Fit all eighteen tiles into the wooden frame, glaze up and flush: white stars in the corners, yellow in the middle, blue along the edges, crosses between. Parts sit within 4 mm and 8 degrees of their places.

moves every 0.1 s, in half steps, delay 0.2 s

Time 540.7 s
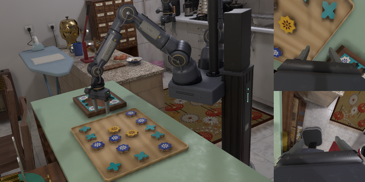C521 R546595743500600500563500578110e618517720 L442657584500600500415500552067e486539608

L545500421500490500500
L540502434500492500500
L533504447500494500500
L524510462
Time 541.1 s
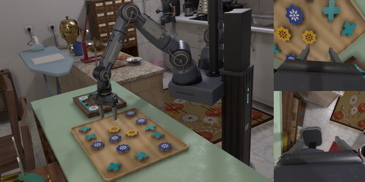C521 R546595743500600500563500578110e618517720 L452658565500600500411500545067e489537597

L514512476
L506508490
hold
hold
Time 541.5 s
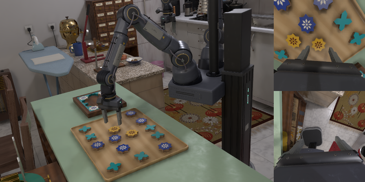C521 R546595743500600500563500578110e618517720 L457660557500600500410500543067e489539592

hold
hold
L503498499
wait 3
L504514502
L504528500
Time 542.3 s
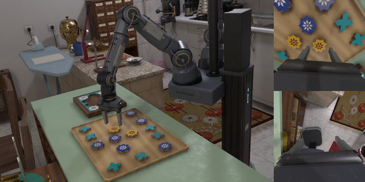C521 R546595743500600500563500578110e618517720 L458660556500600500410500543067e489539592

L503532499
L502524501
L502514501
L504506500
